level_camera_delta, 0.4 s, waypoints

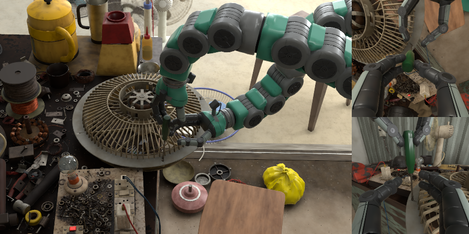R 33 1016 1034, -87 -3 -49, -49 -3 87, 31, tips 0 -24 146, 12 23 147, -12 24 147. L 2 940 1010, -10 99 6, 72 11 -69, 11, tips 0 13 144, 12 -16 146, -12 -14 145. Camera 1163, 2 67 74, 100 -3 0

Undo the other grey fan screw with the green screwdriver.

R500500500t500500500i500500500m500500500 L500500498500501500489t500477488i500523489m500518493
